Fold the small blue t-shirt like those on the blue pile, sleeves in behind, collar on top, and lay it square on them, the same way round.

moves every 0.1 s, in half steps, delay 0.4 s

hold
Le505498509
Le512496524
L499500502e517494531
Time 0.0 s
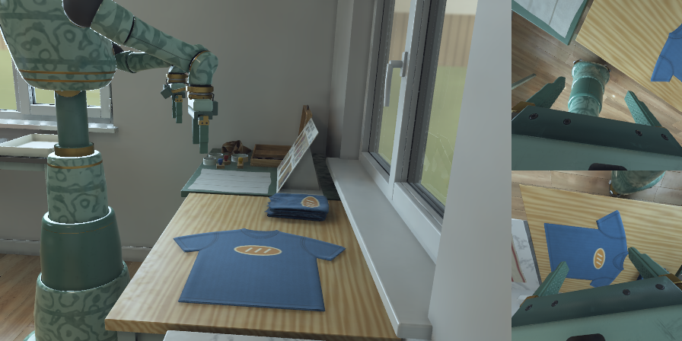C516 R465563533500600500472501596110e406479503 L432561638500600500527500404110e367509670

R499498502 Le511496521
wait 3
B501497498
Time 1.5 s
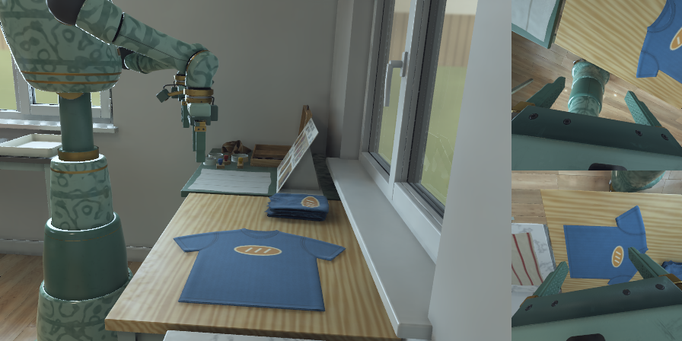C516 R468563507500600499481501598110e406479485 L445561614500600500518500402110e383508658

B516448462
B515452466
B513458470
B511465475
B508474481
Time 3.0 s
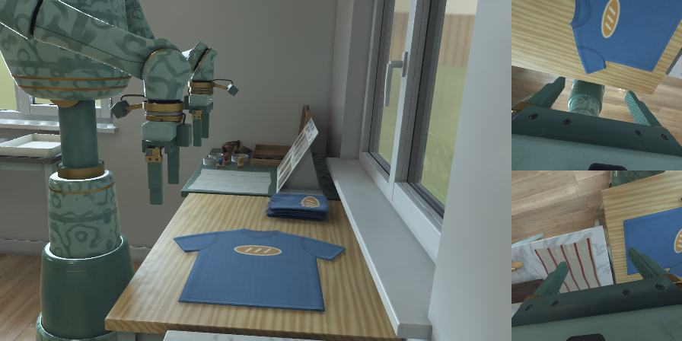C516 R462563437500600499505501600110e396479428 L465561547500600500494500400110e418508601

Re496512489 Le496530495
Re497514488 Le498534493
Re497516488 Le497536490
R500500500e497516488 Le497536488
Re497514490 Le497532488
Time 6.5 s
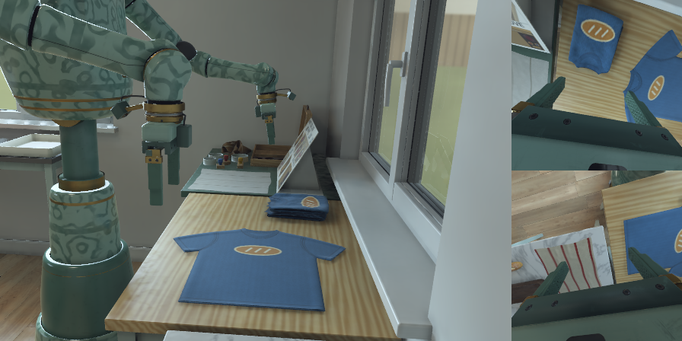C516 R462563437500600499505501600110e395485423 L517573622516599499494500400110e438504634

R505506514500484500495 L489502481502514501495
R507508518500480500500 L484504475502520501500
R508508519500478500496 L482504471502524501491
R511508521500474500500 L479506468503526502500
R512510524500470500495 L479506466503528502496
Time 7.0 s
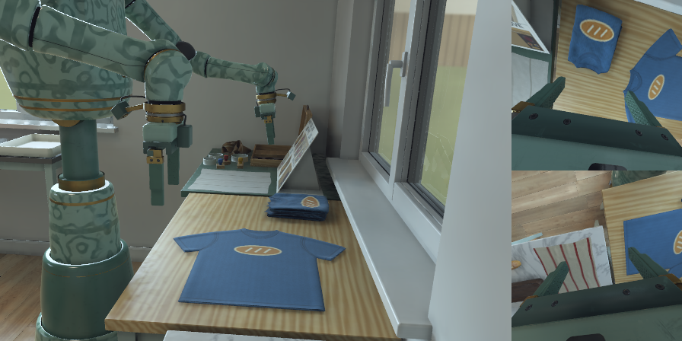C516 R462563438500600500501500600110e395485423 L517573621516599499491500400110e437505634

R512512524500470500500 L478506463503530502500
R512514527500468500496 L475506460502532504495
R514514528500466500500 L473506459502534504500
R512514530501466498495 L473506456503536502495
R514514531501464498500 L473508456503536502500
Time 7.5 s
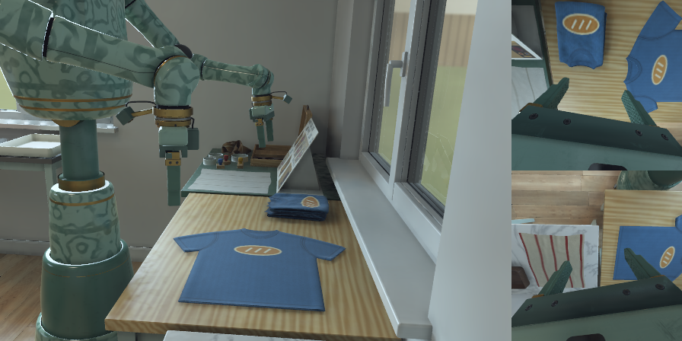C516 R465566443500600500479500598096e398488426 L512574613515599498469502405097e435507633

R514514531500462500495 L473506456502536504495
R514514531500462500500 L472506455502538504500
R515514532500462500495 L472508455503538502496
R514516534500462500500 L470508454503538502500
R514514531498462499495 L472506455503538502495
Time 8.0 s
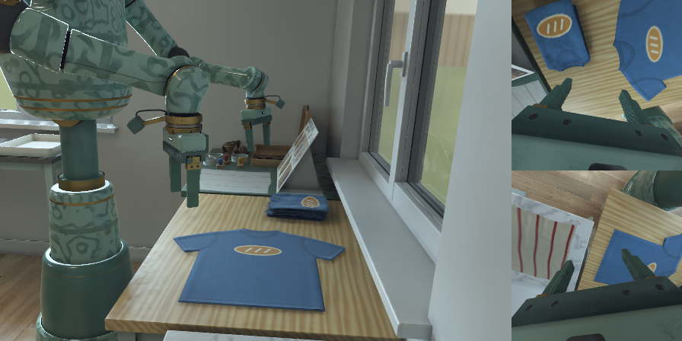C516 R468570450500600500449500586082e402493430 L505576602511599497441504419082e433509631

R514514531498464499500 L472506455504538505500
R514514531500464500496 L470508457504538505495
R514514531500464500500 L473506456503536502500
R512514530501464498496 L473506459503536502496
R512514530501466498500 L473506459503534502500
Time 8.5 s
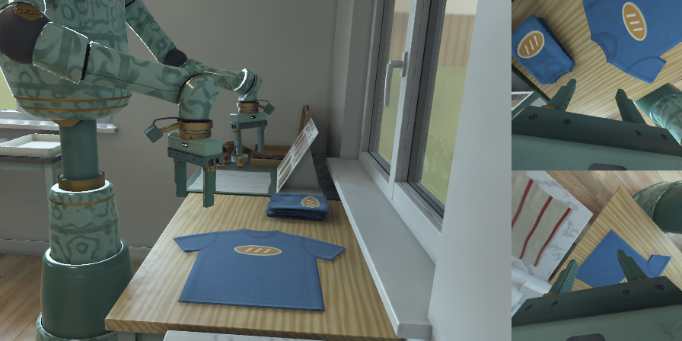C516 R472574459500600500423500564072e407497436 L498578590507600497417504444073e432511628

R512512527500468500496 L477506462502532504496
R512512527500468500500 L477506464502530504500
R512510524500470500497 L479504466503530502497
R510510523500474500500 L479506468502526501500
R510508520500476500500 L481504472502524501500
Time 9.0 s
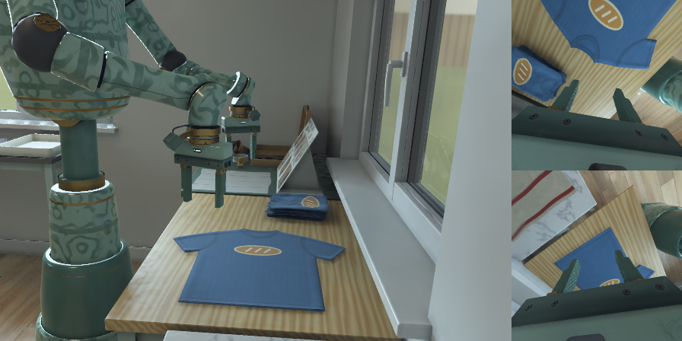C516 R476578466500600500407500537060e411500441 L491580579503600498404503474060e432512623

R507508518500478500500 L483504477502522501500
R506506515500482500500 L486502479502518501500
R503504510500488500500 L491502488502510501500
R502500504500496500497 L496500495500504500497
hold
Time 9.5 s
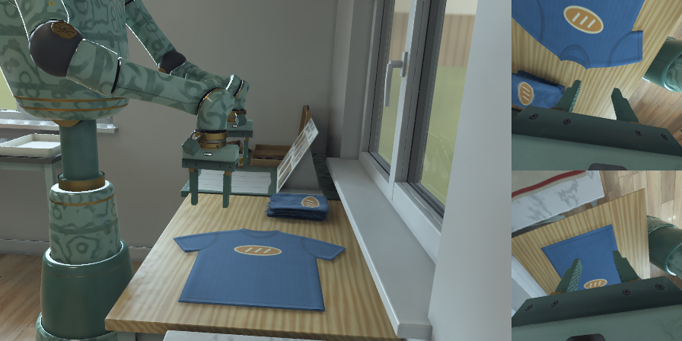C516 R479581472500600500401500512058e415503446 L486582570501600500400501498057e432513618

hold
hold
hold
R498502499 L500502500
R498510499e496512499 L500510500e506508502
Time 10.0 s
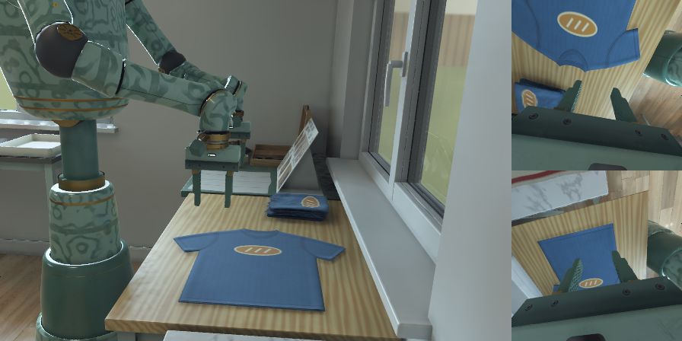C516 R480582474499600500400499505055e417503448 L485582568501600500400501505054e432513616

R500522500e498526499 L500522500e504522501
R499536502e498538499 L499534502e502538501
R500544500e500542500 L500542500e500544497
R499554502e500546503 L500554500e499546494
R500552500e500546503 L498552499e499546494
R500546500e498544499 L498546499e500546497
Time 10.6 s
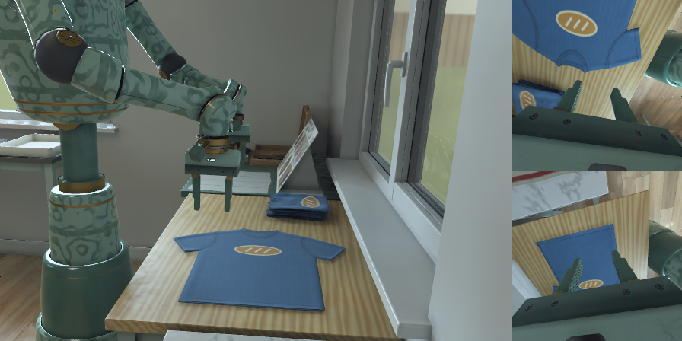C516 R479585474500600500400500506055e417506448 L485585568501600500400501505054e433515617

R500540500e498542496 L499542502e500544500
R499542502e500542497 L499542502e500544500
R500540500e500542497 L499540502e500544500
R500540500e500542497 L500540500e501544498
R498542499e500544497 L500544500499500502500e501544498
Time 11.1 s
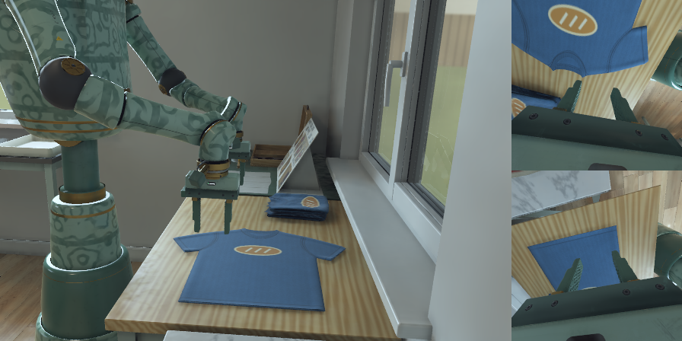C516 R479597474499600500400499506055e417517449 L485597568501600500400501505054e432526616

R498542499e498542496 L498540499e501544498
R500542500e500542497 L500540500500500500500e500544500
R500540500e501542496 L499540502e500544500
R499540502e501542496 L499540502e500546500
R500540500e501542496 L500540500e502546501
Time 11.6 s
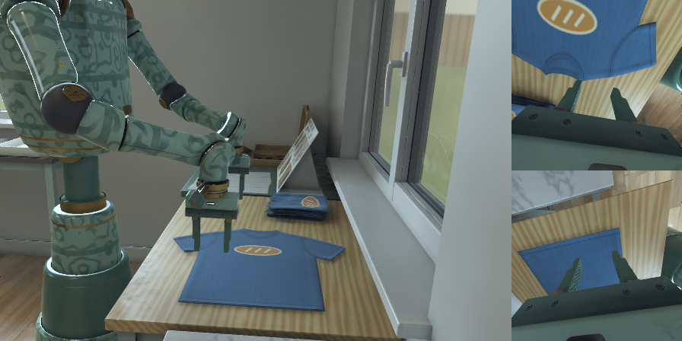C516 R479609474499600500400499506055e417528448 L485610568500600500400500505054e432538616

R500540500e501544496 L500542500e502546501
R500542500e501544496 L500544500e502546501
R500540500e499542494 L500540500e500546503
R500532500e500538490 L500530500e500546503
R500518500e500528490 L500518500e499536504
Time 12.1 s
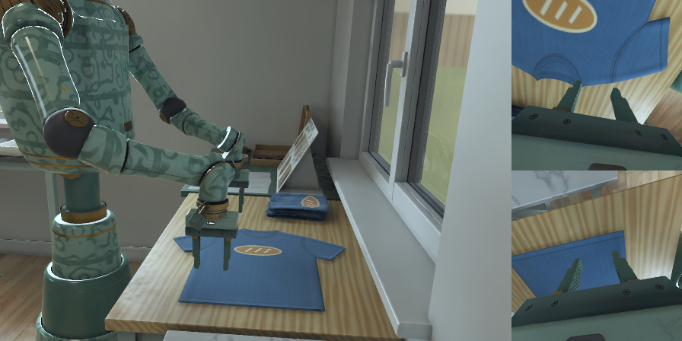C516 R479620474500600500400499506055e417539447 L485620568500600500400500505054e432550616

Re499512494
hold
hold
hold
hold
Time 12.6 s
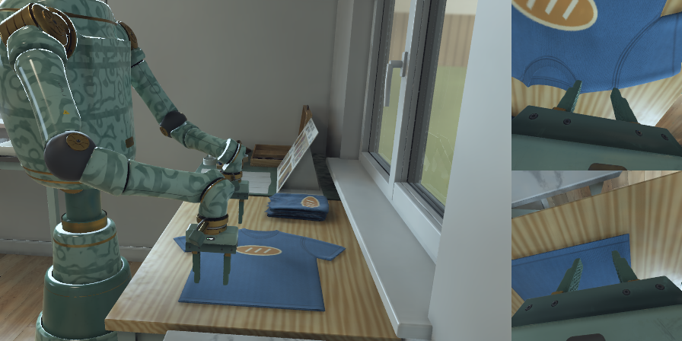C516 R480628474500600500400500506055e418549446 L485628568500600500400500505054e432561617

R500508500 L499508502
R498516499 L500514503
R498520499 L503520502
R498524499 L505520504
R500524500500500497500 L503522502
R498524499 L504522505500502500500
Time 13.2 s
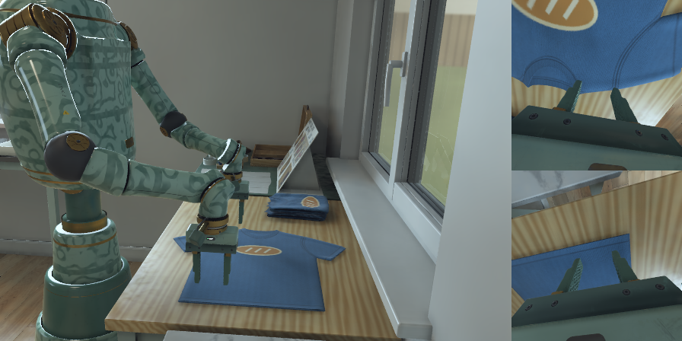C516 R480628474500600500400500506055e418550446 L485629568500600500400500505054e432562617

R500522497 L502520504
R500518497 L502518504
R500510500
hold
hold
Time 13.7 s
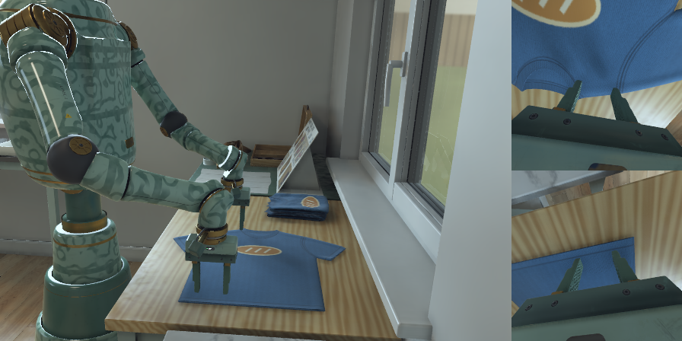C516 R480634474500600500400500506055e418552448 L486634569500600500400500505054e433561615

hold
L500502500
R500500500 L500504500
R500504500 L500504500
L498504499
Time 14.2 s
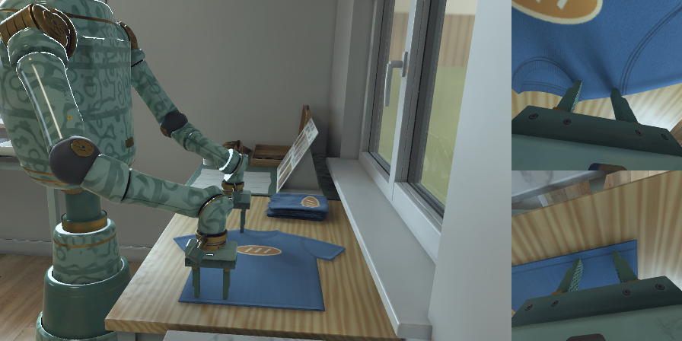C516 R479637473501600500400501506055e418553449 L486636569500600500400500506054e433561614

R500504500 L498504499
R500506500 L499506502
R500506500 L499506502
R499504502 L499506502
R499506502
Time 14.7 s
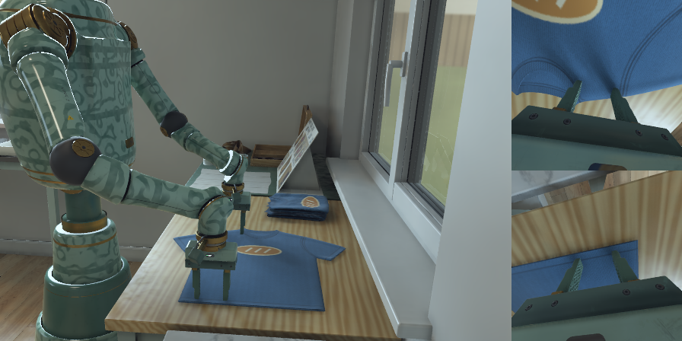C516 R480638473501600500400501506055e418553450 L486638569500600500400500506054e433561614

hold
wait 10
R499504502502500501495 L499506502502500501495
hold
R500506500 L499504502
hold
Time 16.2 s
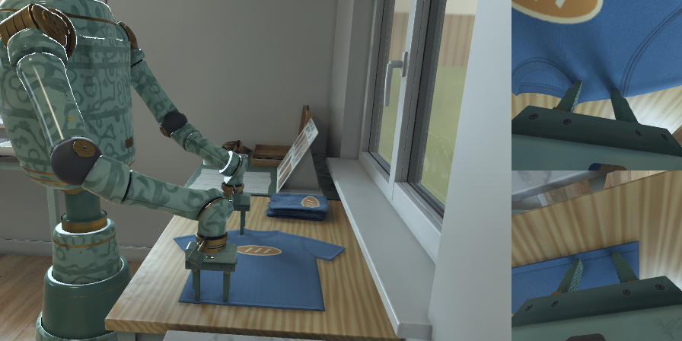C516 R480638473501600500400501506055e418553450 L487638569500600500400500506054e433561614

R500504500500500500494 L499506502499500502494
hold
R498504499500500500494 L497504500500500500495
hold
R497506500500500500495 L497506500502500501494
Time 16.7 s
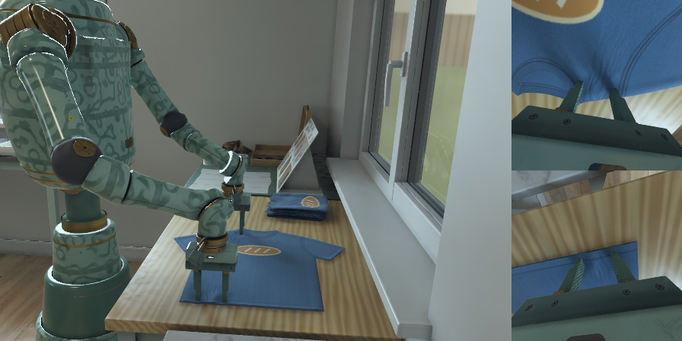C516 R480638473500600500400500506050e418553450 L487638569500600500400500506049e433561613

hold
R499504502500500500494 L499504502499500502494
R500506500
R500506500500500500494 L499506502500500500494
hold
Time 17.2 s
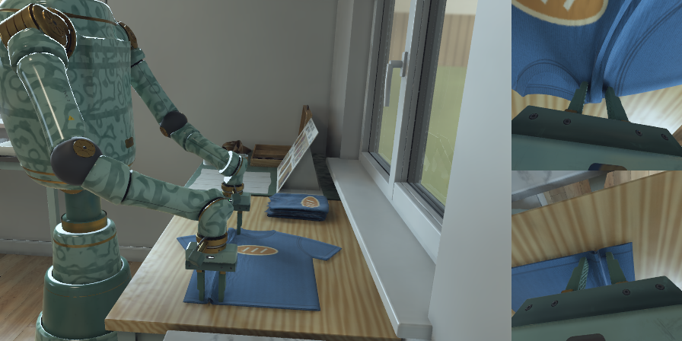C516 R480638473501600500400501505033e418553450 L487638569501600500400501506033e433561614

R497504500500500500494 L497506500502500501494
hold
R498506499500500500494 L499504502500500503494
hold
R498504499499500502497 L499506502500498500497
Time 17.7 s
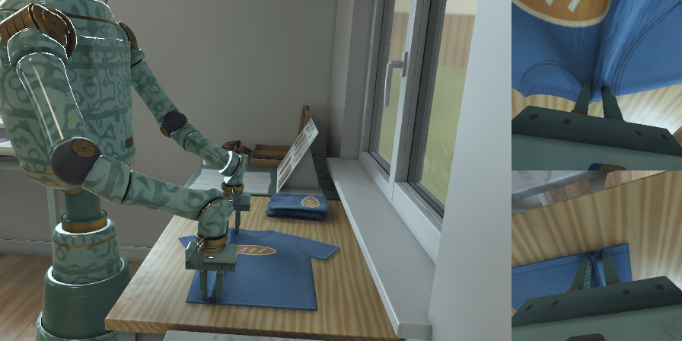C516 R480638473501600500400501505022e418553450 L487638569501600500400501506022e433561614

hold
R500506500 L499504502500500500497
hold
R497504500502500501495
L499506502
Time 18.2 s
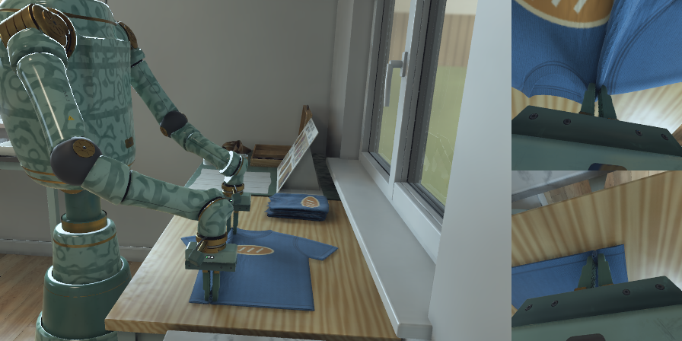C516 R480638473501600500400501505007e418553450 L487638569500600500400500505008e433561613

R500506500
L497506500500500500490
hold
L499504502
hold
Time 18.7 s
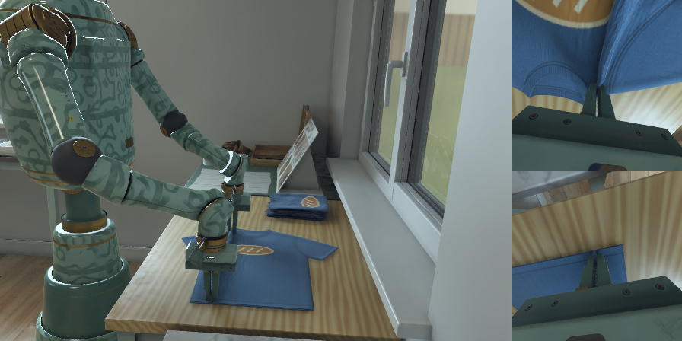C516 R480638473500600500400500505004e418553450 L487638569500600500400500506005e433561614

L499506502
R500504500
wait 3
R498496499 L498498503502500501500
R497488498498502499500 L496488505
R498480499 L498480503500500503500
R498474499 L499474502
R499472502 L500472503
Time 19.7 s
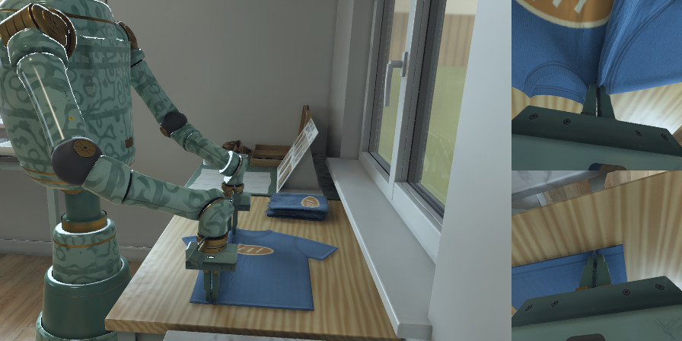C516 R480638473500600500400500505004e418553451 L487638569501600500400501506004e433561614

R499472502 L500472503
R499470502 L499470502
R499468502 L499468502
R499466504 L498466503
R498466503 L499466504
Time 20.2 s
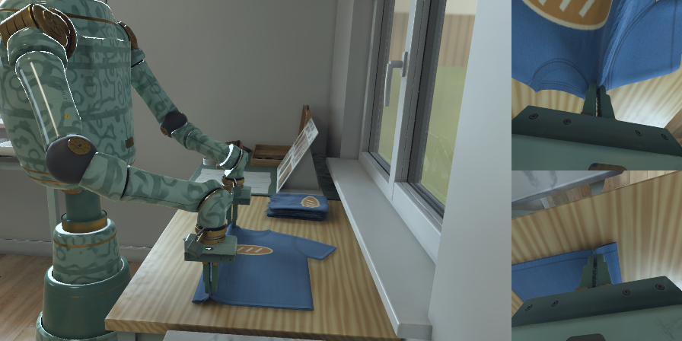C516 R479633473501600500400501506004e417551447 L486633570499600500400499506004e433561616

R498464503 L499464504501500498500
R498462506500500497500 L499462504500500497500
R498460506 L496462505500500497500
R495460506500500497500 L495462506500500497500
R496460505501500496500 L497460508501500496500
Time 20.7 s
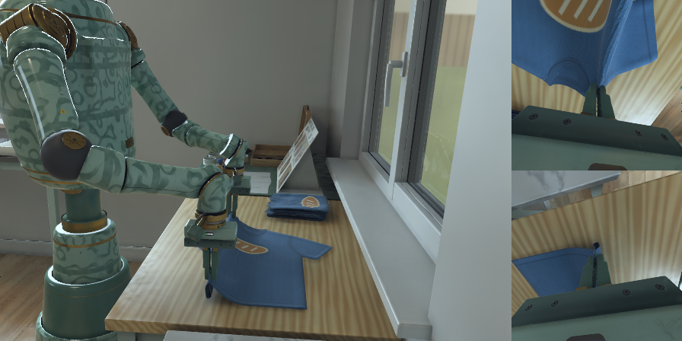C516 R479624474501600500400501506004e417549444 L486624571500600500400500506004e433561619

R497460508499498494500 L497458508501500496500
R495458509499500494500 L495458509499500494500
R495456509499500494500 L495456509499500494500
R494456508499500494500 L495456509499500494500
R494456508499500494500 L495456509499500494500
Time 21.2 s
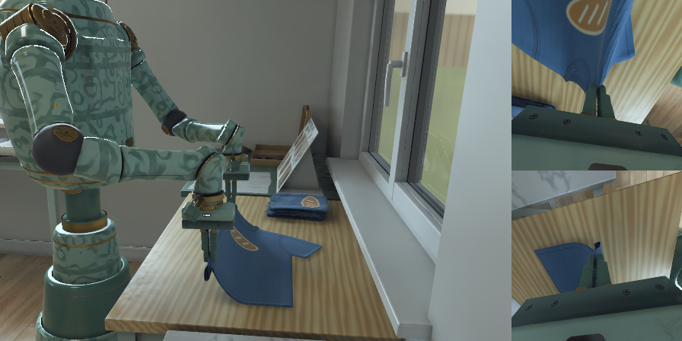C516 R478614475504600500400504506004e416545440 L486614572504600500400504506004e432561623

R494456511501500493500 L493458509499500494500
R494456511501500493500 L494456511501500493500
R493456512499500494500 L494456511
R494456511499500494500 L494456511501500496500
R493458512 L493458512501500496500e502494514
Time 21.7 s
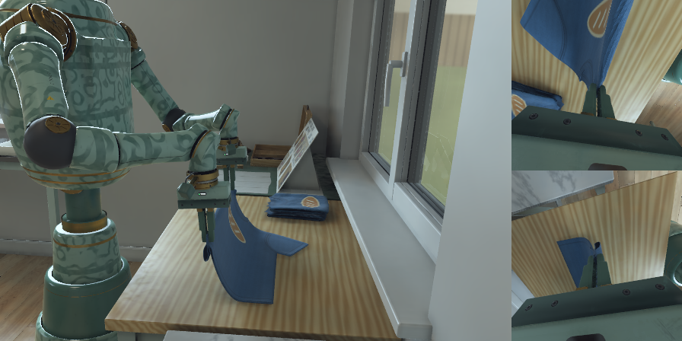C516 R477603478510599499401510506004e414541436 L485602574509600499401509506004e432560628

R493458512501500496500 L493458512499500494500e502494514
R491456511499500494500 L491458511499500494500e505490516
R491458511 L490456513501500496500
R490458513498500496500 L490458513501500496500e521474529
R489460514501500496500 L491460515e526464538
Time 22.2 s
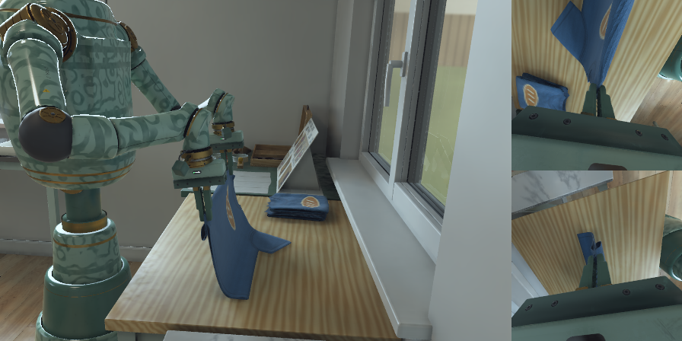C516 R476593481515599499401515506004e414537433 L483592577514599500401514506004e432559632

R489460514501500496500 L489460514500500497500e525464537
R489460514501500496500 L489458514500500497500e522460537
R486462515498500496500 L486462515500500497500e522456537
R486460515498500496500 L488462516500500497500e519460535
R486464515500500497500 L488464516500500497500
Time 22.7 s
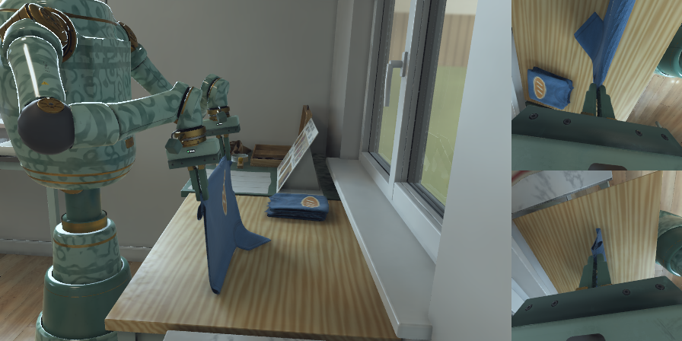C516 R473581484519598499402519506004e415534431 L481580581519598500402519505004e436553639

R488464516501500496500 L488464516501500496500
R486464515 L486464515501500496500
R486466515500500497500 L486466515500500497500
R486468515498500496500 L488466516500500497500
R486470515 L488468516500500497500
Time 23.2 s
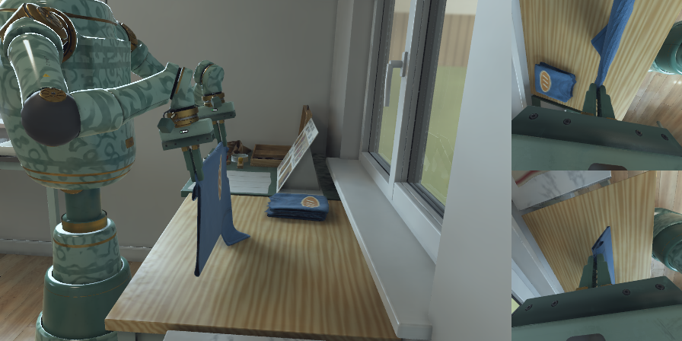C516 R470571488523597498403523506004e418530430 L477570584522598499403522505004e441544647

R486470515500500497500 L486470515500500497500
R487472513500500497500 L486472515500500497500e506462525
R487472513500500497500 L487474513500500497500
R487474513500500497500 L487476513500500497500
R489478511500500497500 L489476511
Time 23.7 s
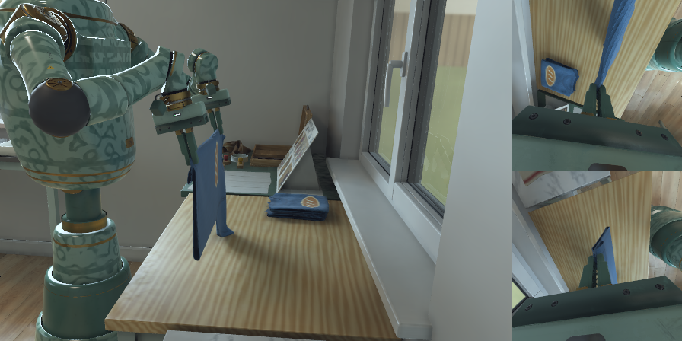C516 R466562492526597498404526506004e421526430 L474562588526597499403526505004e443536654

R489478511 L489478511501500498500
R490480510501500498500 L490480510
R491482508 L493482509500500497500
R494490505 L495488506
R496496502498500499500
